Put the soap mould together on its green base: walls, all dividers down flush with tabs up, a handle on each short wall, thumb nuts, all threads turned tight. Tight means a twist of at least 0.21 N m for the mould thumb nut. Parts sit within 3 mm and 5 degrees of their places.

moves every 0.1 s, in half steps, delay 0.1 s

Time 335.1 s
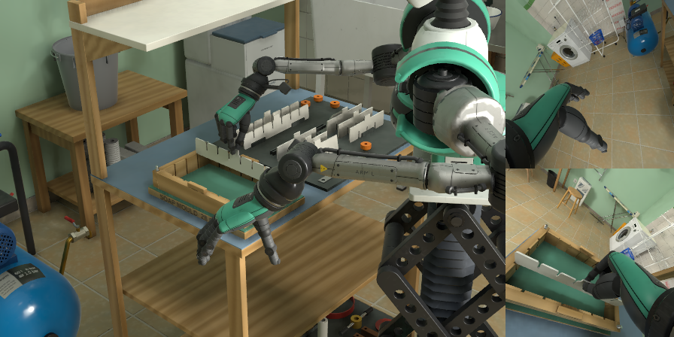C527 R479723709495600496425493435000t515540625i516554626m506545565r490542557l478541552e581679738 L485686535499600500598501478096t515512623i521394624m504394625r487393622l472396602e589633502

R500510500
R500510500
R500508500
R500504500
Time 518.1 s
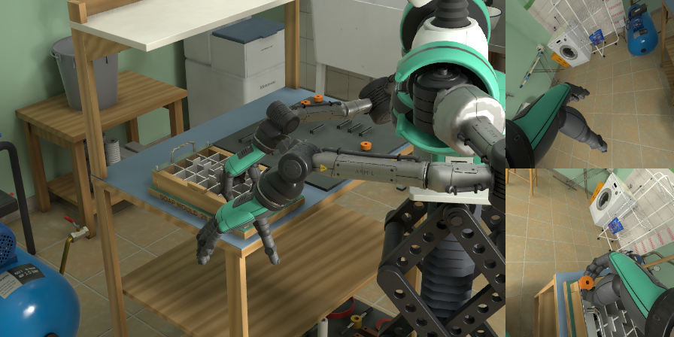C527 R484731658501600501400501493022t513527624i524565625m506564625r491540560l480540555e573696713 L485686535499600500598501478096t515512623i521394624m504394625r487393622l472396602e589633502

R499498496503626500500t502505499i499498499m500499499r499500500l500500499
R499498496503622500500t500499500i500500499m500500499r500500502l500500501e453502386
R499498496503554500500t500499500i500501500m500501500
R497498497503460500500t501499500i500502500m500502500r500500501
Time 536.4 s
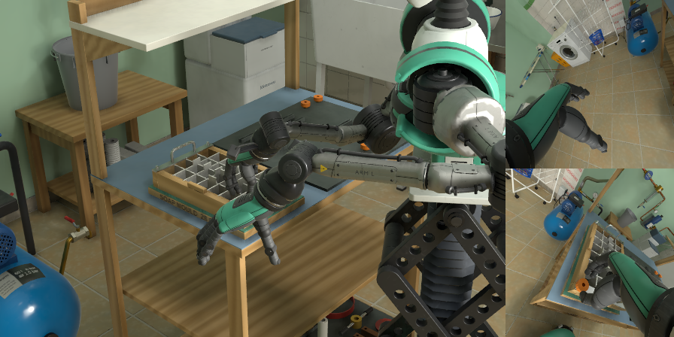C527 R484724657500600502436499577035t515522624i524572625m507572625r490540566l479539559e566700687 L485686535499600500598501478096t515512623i521394624m504394625r487393622l472396602e589633502

R501462499
R500480500
hold
hold
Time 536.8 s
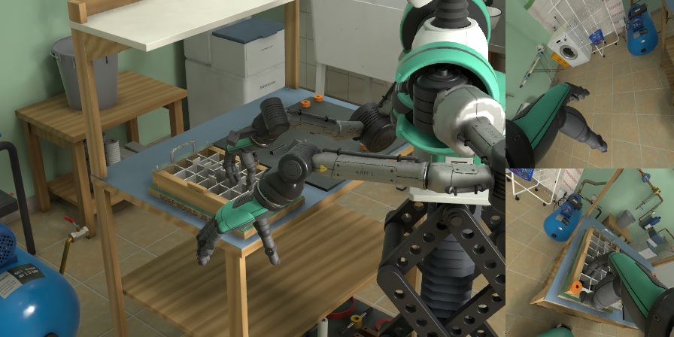C527 R484718657501600502436499577035t515522624i524572625m507572625r490540566l479539559e563699686 L485686535499600500598501478096t515512623i521394624m504394625r487393622l472396602e589633502

hold
B499498500
B497490500
B495480500
B492469500
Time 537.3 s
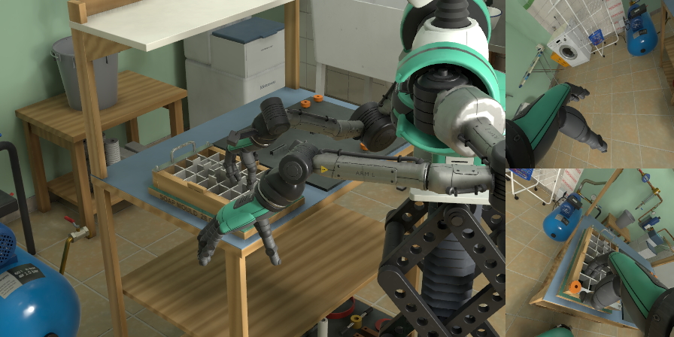C527 R485718658501600502436499577035t515522624i524572625m507572625r490540566l479539559e564699688 L486687536500600500598500478096t515512623i521394624m504394625r487393622l472396602e590633503

B489461499
B487454499
B487451499
B487450500
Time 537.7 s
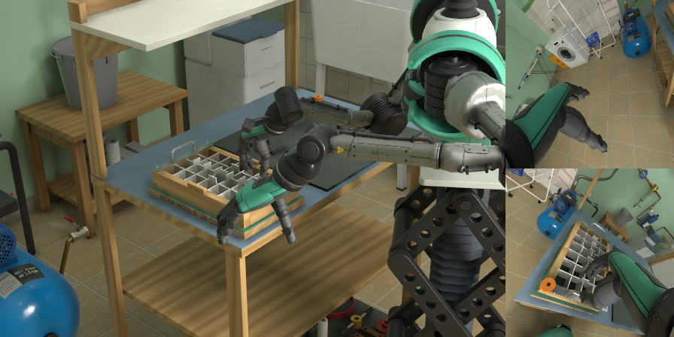C527 R494718675501600502436499577035t515522624i524572625m507572625r490540566l479539559e571699702 L495686553499600500598501478096t515512623i521394624m504394625r487393622l472396602e597633517

B487452500
B488456499
B490462499
B492471500
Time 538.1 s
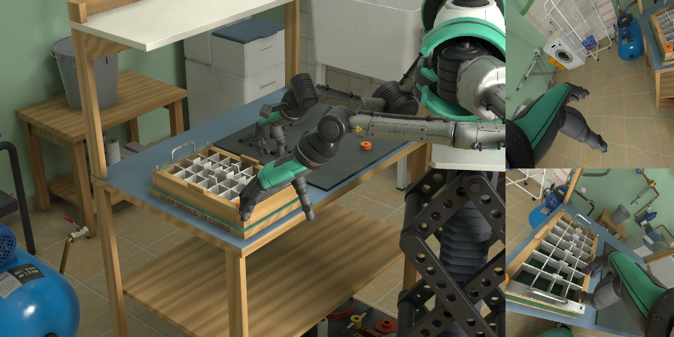C527 R503718693500600501436499577035t515522624i524572625m507572625r490540566l479539559e581699720 L504686571499600499598501478096t515512623i521394624m504394625r487393622l472396602e606633535

B495481500
hold
hold
hold
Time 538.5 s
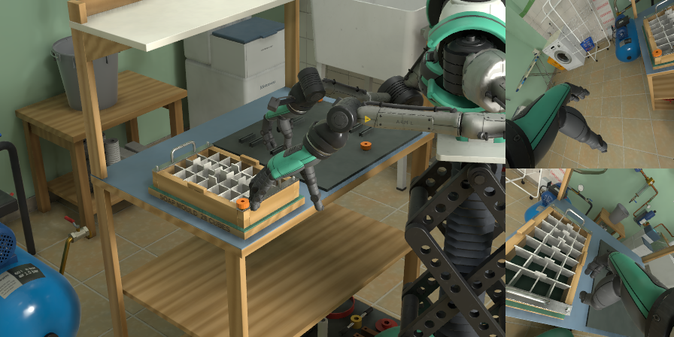C527 R506718699500600501436499577035t515522624i524572625m507572625r490540566l479539559e585699728 L507686578499600499598501478096t515512623i521394624m504394625r487393622l472396602e610633543

hold
hold
R503498508
R506500525500498500500
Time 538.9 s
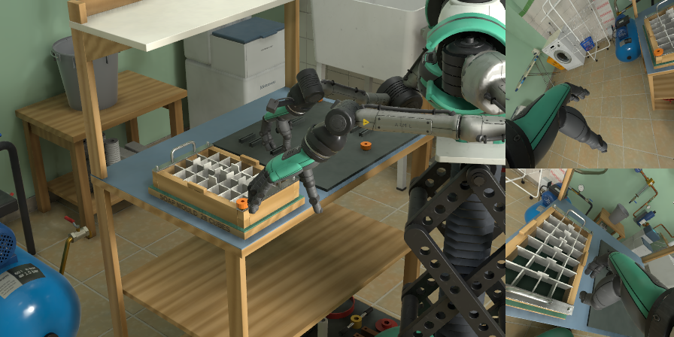C527 R506718699501600502436499577035t515522624i524572625m507572625r490540566l479539559e585699728 L507686577499600500598501478096t515512623i521394624m504394625r487393622l472396602e610633543

R511502548500496500500
R517504571500496500500
R523506588500494500500
R526506602500494500500
